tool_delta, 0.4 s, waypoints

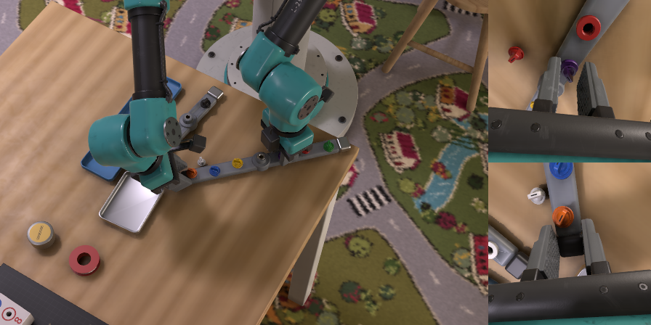R -97 1279 705, 48 87 12, 25 0 -97, 27. L 104 1264 752, 0 100 0, 54 0 -84, 22. Camera 1301, 2 87 50, 100 -2 0

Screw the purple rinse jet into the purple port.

R500500500500500500473 L500500500500500500478
